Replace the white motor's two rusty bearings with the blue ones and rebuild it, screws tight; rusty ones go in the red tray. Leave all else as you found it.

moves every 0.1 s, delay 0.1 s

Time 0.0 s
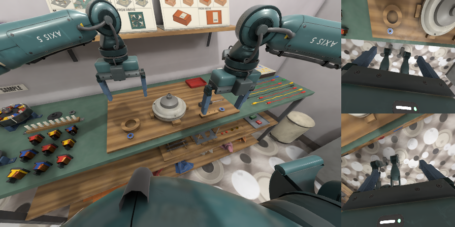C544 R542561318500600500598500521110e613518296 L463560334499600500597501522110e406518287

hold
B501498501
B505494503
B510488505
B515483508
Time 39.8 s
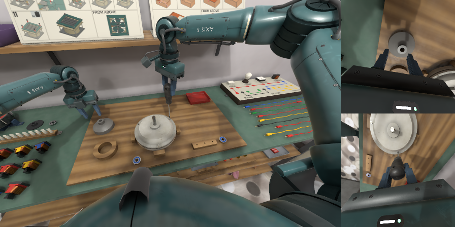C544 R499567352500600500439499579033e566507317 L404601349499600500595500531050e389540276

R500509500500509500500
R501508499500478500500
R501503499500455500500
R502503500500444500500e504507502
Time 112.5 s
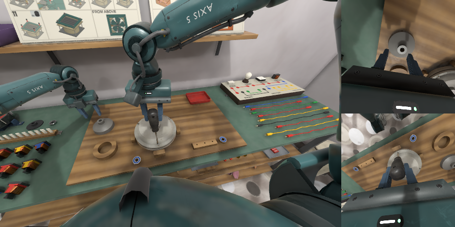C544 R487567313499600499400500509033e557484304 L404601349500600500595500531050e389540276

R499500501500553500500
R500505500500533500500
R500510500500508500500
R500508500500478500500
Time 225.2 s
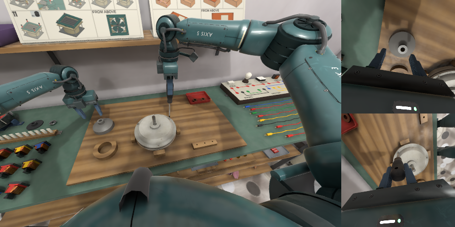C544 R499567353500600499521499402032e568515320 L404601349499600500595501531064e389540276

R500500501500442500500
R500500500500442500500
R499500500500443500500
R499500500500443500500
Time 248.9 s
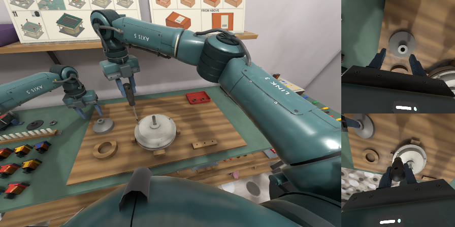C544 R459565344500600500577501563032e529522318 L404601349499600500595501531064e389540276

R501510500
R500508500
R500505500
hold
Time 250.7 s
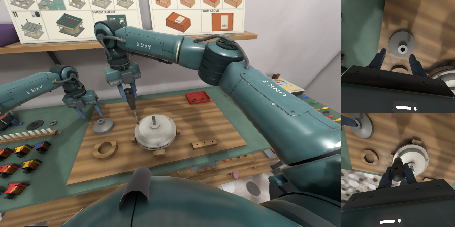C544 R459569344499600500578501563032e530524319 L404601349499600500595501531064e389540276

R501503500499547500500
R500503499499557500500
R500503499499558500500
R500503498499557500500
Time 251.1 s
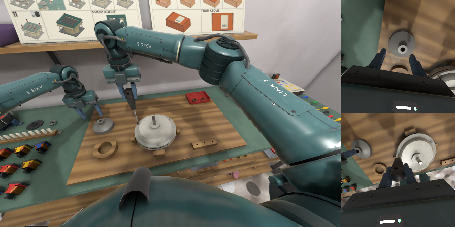C544 R459569344499600500600501503032e531523319 L404601349499600500595501531064e389540276

R500503498499558500500
R499503498499558500500e501495499
R499503498499558500500
R499503498499558500500
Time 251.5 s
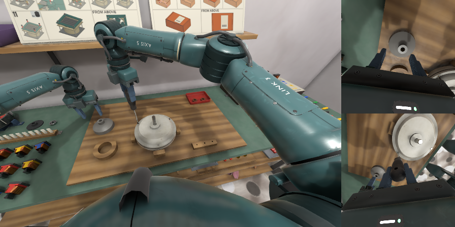C544 R459569343499600500568500427032e531522319 L404601349499600500595501531064e389540276

R499503498499558501500
R498502499499558501500
R498502499499558501500
R497502499499558501500
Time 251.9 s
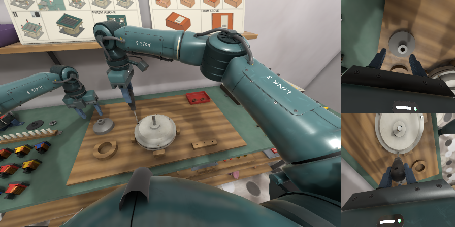C544 R459569343500600500488500401032e531520318 L404601349499600500595501531064e389540276

R497502499499558501500
R497502500500558501500
R498502500500558501500
R498502501500558502500
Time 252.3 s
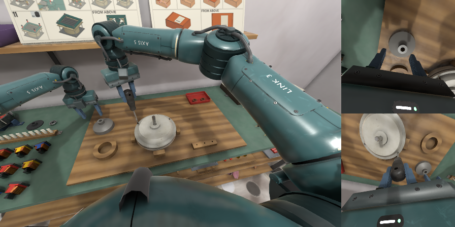C544 R459569343501600500418501443032e529519317 L404601349499600500595501531064e389540276

R498502501500558502500
R498502502500557501500
R498502502500558501500
R499502502500558501500
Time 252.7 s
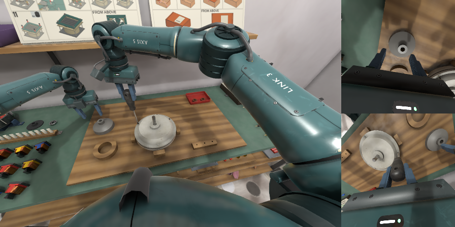C544 R458569343501600500403501525032e529518317 L404601349499600500595501531064e389540276

R499502502500554501500
R499502501501534501500
hold
hold
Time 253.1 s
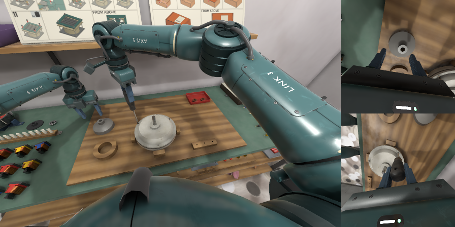C544 R458569343501600500436501577032e528516316 L404601349499600500595501531064e389540276

R499502502500500501500
hold
hold
R500496500
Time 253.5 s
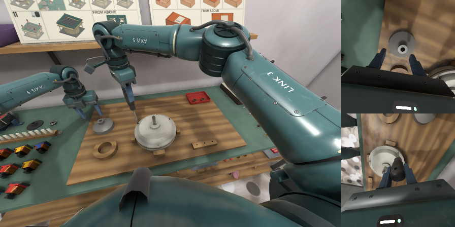C544 R458569344501600499436501577032e528517316 L404601349499600500595501531064e389540276

R501492499501496501500
R501492499500477501500
R500497499500455500500
R500500500500445500500
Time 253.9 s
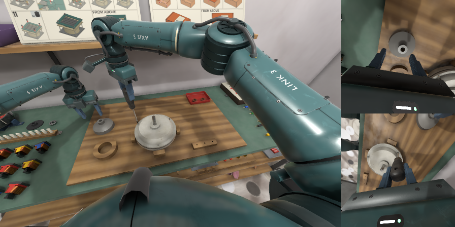C544 R459567343499600500420500560032e529515316 L404601349499600500595501531064e389540276

R500500499500443500500
R501499499500443500500
R501499499500442500500
R501500499500442500500
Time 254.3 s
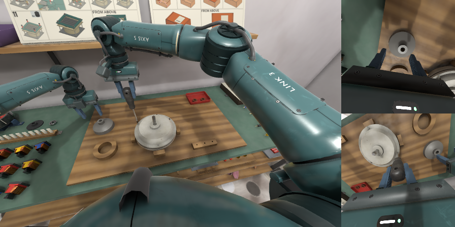C544 R459567343500600500402499479032e530517317 L404601349499600500595501531064e389540276

R501500500500443500500
R501500500500443500500
R500500500500443500500
R500500500500443500500
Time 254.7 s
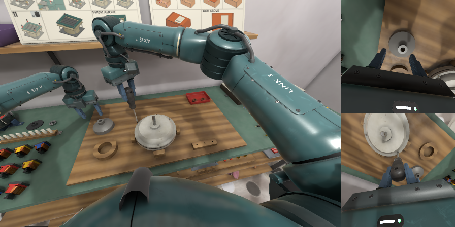C544 R459567343499600500451499413032e531519318 L404601349499600500595501531064e389540276

R501500500500442500500
R501500500500442500500
R501500501500443500500
R500499501500443500500
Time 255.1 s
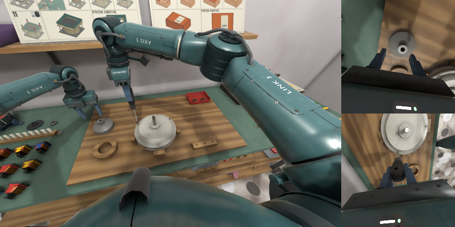C544 R460567343499600500534500406032e531521318 L404601349499600500595501531064e389540276

R500499501500442500500
R500500501500443500500
R500500501500443500500
R500500501500442500500
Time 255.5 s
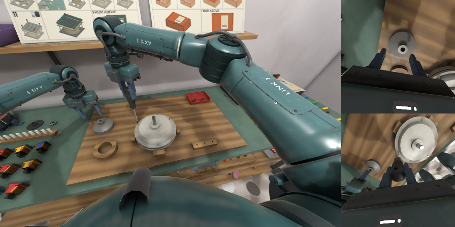C544 R460567343499600499593501464032e531522318 L404601349499600500595501531064e389540276

R499500501500443500500
R499500501500443500500
R499501500500446500500
R499505500500466500500
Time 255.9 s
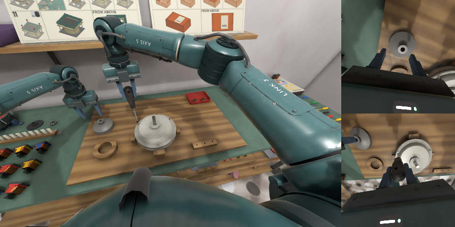C544 R459567344499600499589501546032e530523318 L404601349499600500595501531064e389540276

R500509500500492500500
R500508500500521500500
R501503500500545500500
R501502499500556500500
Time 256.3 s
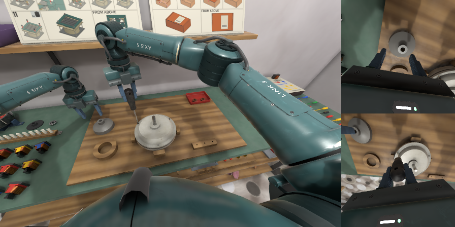C544 R459569344499600499590501544032e530525319 L404601349499600500595501531064e389540276

R501502499500558500500
R501502499500559500500
R501502499499558500500
R500502499499558500500e501495499
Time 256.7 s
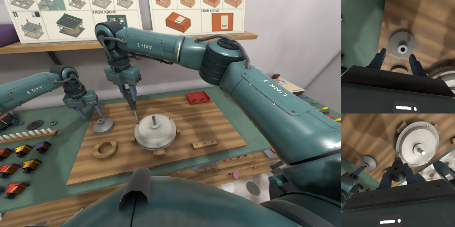C544 R460569343499600500592501461032e531524319 L404601349499600500595501531064e389540276

R500502499499559500500
R500502498499558500500
R499502498499558500500
R499502499499558500500
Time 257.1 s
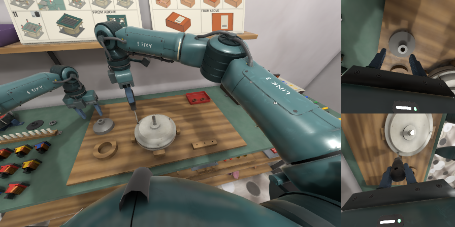C544 R460569343499600500531500405032e531522319 L404601349499600500595501531064e389540276

R499502499499558501500
R499502499499558501500
R498502499499558501500
R498502499499559500500
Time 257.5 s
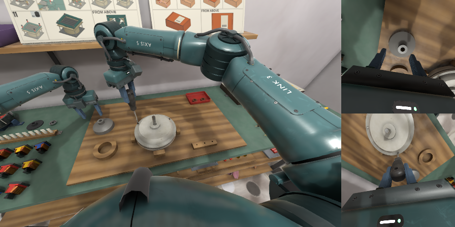C544 R459569343499600500449500414032e531520318 L404601349499600500595501531064e389540276

R498502500500558501500
R498502500500558501500
R499502501500558501500
R499502501500559501500
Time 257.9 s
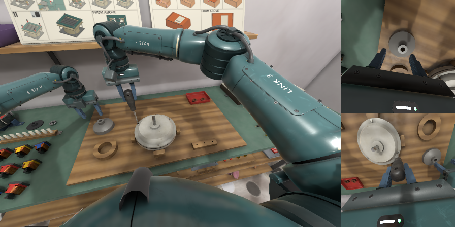C544 R459569343500600500402500483032e530519318 L404601349499600500595501531064e389540276

R499502501500558501500
R499502501500558500500
R499502501500555500500
R500502501500535500500
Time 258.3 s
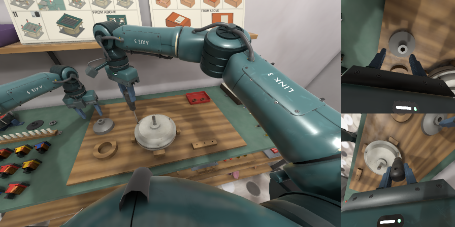C544 R459569343500600500422500562032e530518317 L404601349499600500595501531064e389540276

R500502501500513501500
hold
hold
R500496500
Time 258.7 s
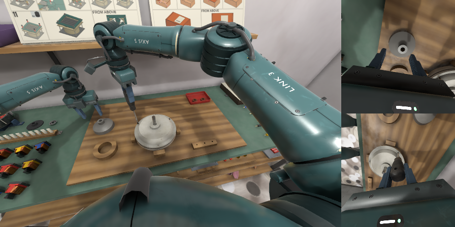C544 R459569343500600500436500577032e530517317 L404601349499600500595501531064e389540276

R500492500500497500500
R500492500500477500500
R500496499500455500500
R500500499500445500500
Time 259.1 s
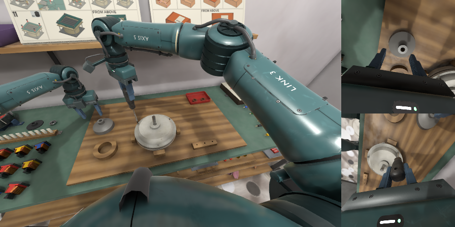C544 R459567343500600500420500560032e530516317 L404601349499600500595501531064e389540276

R501500499500442500500
R501500499500443500500
R501500499500443500500
R501500499500442500500
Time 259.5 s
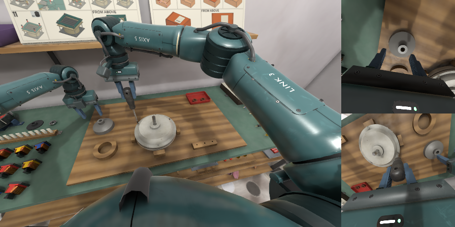C544 R459567343500600500402499480032e530518317 L404601349499600500595501531064e389540276

R500499500500443500500
R500499500500443500500
R501500500500442500500
R501500500500442500500
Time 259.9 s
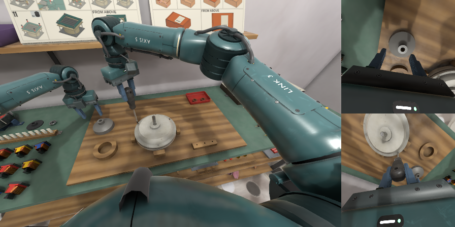C544 R459567343500600500452499413032e531520318 L404601349499600500595501531064e389540276

R501500501500443500500
R501500501500443500500
R501500501500443500500
R500500501500442500500
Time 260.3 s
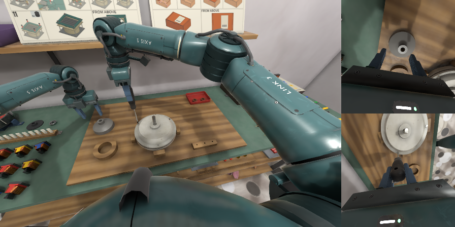C544 R460567343499600500534500406032e531521318 L404601349499600500595501531064e389540276

R500500501500443500500
R500500501500443500500
R500500501500443500500
R499500501500442500500
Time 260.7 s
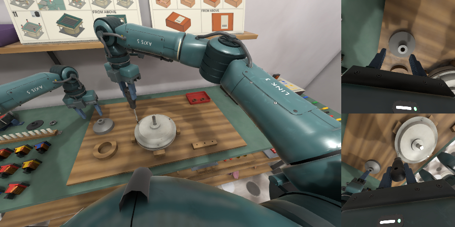C544 R460567343499600499593501464032e531522319 L404601349499600500595501531064e389540276

R499499501500442500500
R499499501500443500500
R499501500500447500500
R499506500500466500500
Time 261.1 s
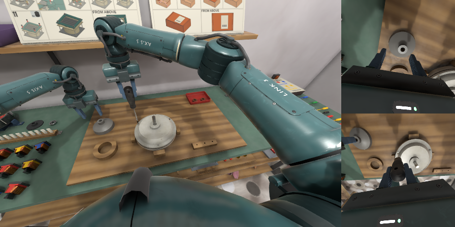C544 R459567344499600499589501546032e530523319 L404601349499600500595501531064e389540276

R499510500500491500500
R500507500500521500500
R501502499500545500500
R501502499500556500500
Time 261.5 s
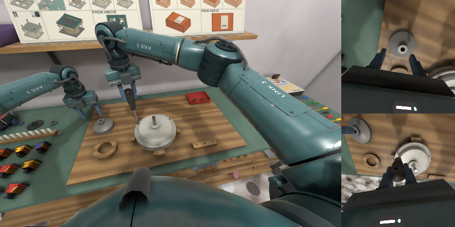C544 R459570344499600499590501544032e530525319 L404601349499600500595501531064e389540276

R501502499500558500500
R501502499499559500500
R501502499499559500500
R501502499499559500500e501496500
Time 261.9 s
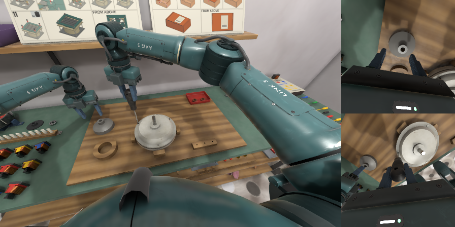C544 R460570344499600500592501461032e531524319 L404601349499600500595501531064e389540276

R501502498499558500500
R500502498499558500500
R500502498499558500500
R499502499499558500500
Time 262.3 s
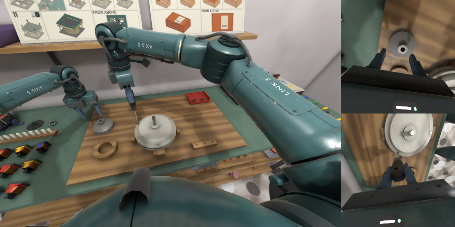C544 R460570343499600500531501405032e531522319 L404601349499600500595501531064e389540276

R499502499499558500500
R499502499499559501500
R499502499499558501500
R499502499499559501500
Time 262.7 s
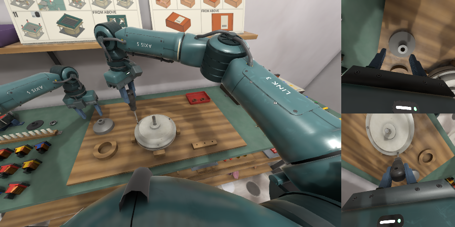C544 R460570343499600500449500414032e531521319 L404601349499600500595501531064e389540276

R498502499499559500500
R498502500499559500500
R499502500500559501500
R499502500500558501500e500495499
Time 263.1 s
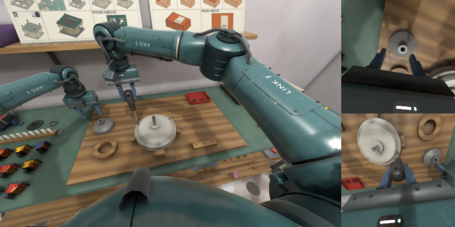C544 R459570343500600500402500483032e530520318 L404601349499600500595501531064e389540276

R499502501500558501500
R499502501499559500500
R499502501500555500500
R500502501500534500500
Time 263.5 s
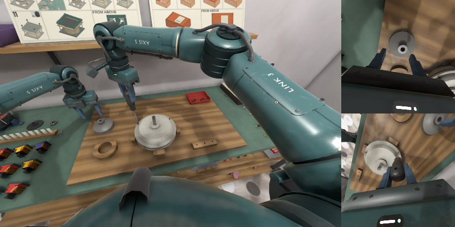C544 R459570343500600500422500563032e530518317 L404601349499600500595501531064e389540276

R500502501500513500500
hold
hold
R501496500
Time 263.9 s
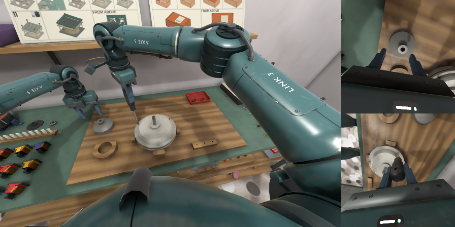C544 R459570343500600500436500577032e530517317 L404601349499600500595501531064e389540276

R501492500500497500500
R500492500500477500500
R500496499500455500500
R500499499500444500500
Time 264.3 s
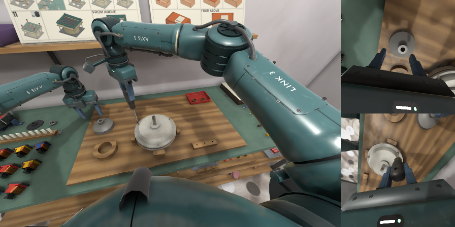C544 R459567343500600500420500560032e530517317 L404601349499600500595501531064e389540276

R501500499500442500500
R501500499500443500500
R501500499500443500500
R500500499500443500500
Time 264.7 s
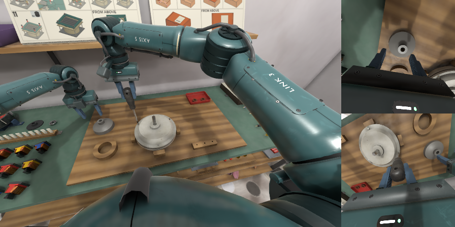C544 R459567343500600500402500480032e530518317 L404601349499600500595501531064e389540276

R500500500500442500500
R501500500500443500500
R501500501500442500500
R501500501500442500500
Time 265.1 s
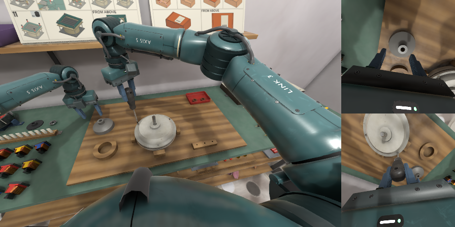C544 R459567343499600500451500413032e531520318 L404601349499600500595501531064e389540276

R501500501500442500500
R501499501500443500500
R500499501500443500500
R500500501500443500500
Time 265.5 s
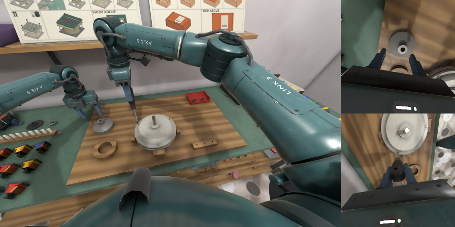C544 R460567343499600500534500406032e531521318 L404601349499600500595501531064e389540276

R500500501500443500500
R500500501500442500500
R500500501500443500500
R499500501500443500500
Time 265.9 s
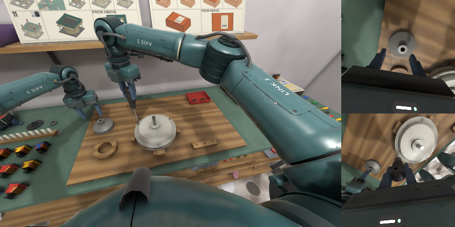C544 R460567343499600499593501464032e531523319 L404601349499600500595501531064e389540276

R499500500500442500500
R499500500500442500500
R499500500501446500500
R499505500501466500500
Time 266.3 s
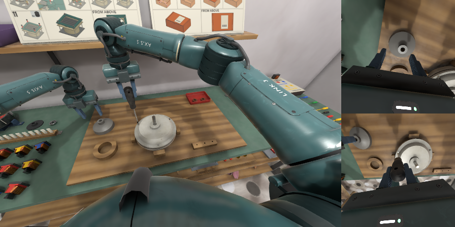C544 R459567344499600499589501546032e530524319 L404601349499600500595501531064e389540276

R500510500500492500500
R500508500499522500500
R501502500500545500500
R501502499500555500500
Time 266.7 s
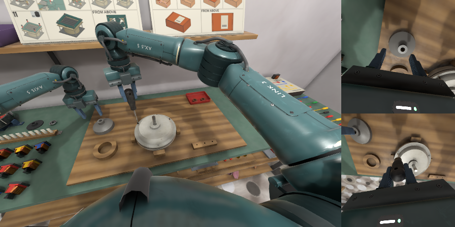C544 R459570344499600499590501543032e530525319 L404601349499600500595501531064e389540276

R501502499500558500500
R501502499499559500500
R501502499499558500500
R501502499499558500500
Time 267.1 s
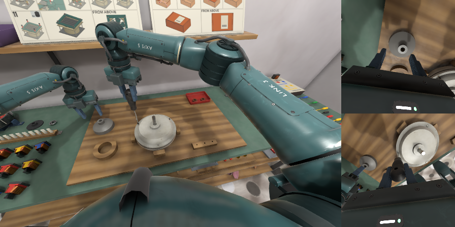C544 R460570344499600500592501461032e531524319 L404601349499600500595501531064e389540276

R500502499499558500500
R500502498499559500500
R500502498499559500500
R500502498499559500500e501495499
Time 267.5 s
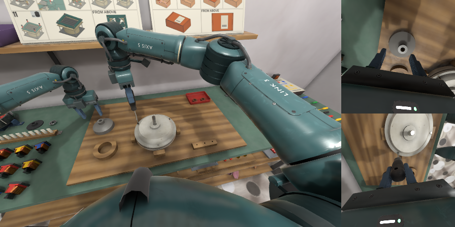C544 R460570343499600500531500405032e531523319 L404601349499600500595501531064e389540276

R499502499499558500500
R499502499499558500500
R499502499499559500500
R499502499499559500500
